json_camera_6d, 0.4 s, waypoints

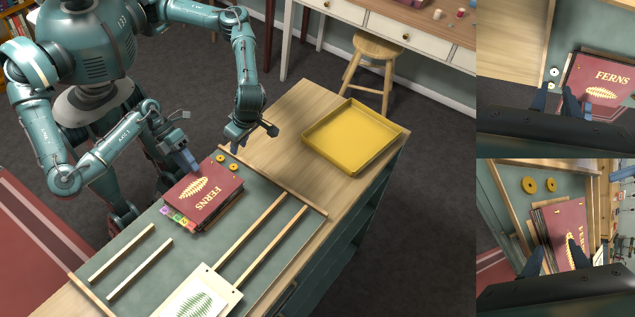R -141 28 1307, 55 80 24, 53 -12 -84, 49. L 0 -35 1269, -13 55 82, -64 58 -50, 29. Base. Camera 1085, 0 -65 -76
{"right": {"position": [-0.141, 0.028, 1.307], "rotation": [0.643, -0.587, 0.493, 0.532, -0.120, -0.838], "gripper": 0.049}, "left": {"position": [0.000, -0.035, 1.269], "rotation": [0.752, 0.597, -0.278, -0.645, 0.581, -0.496], "gripper": 0.029}, "base": [0.000, 0.000, 0.000]}

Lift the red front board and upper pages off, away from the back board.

{"right": {"position": [-0.132, 0.042, 1.310], "rotation": [0.636, -0.591, 0.496, 0.587, -0.048, -0.808], "gripper": 0.049}, "left": {"position": [0.000, -0.035, 1.269], "rotation": [0.752, 0.597, -0.278, -0.645, 0.581, -0.496], "gripper": 0.029}, "base": [0.000, 0.000, 0.000]}
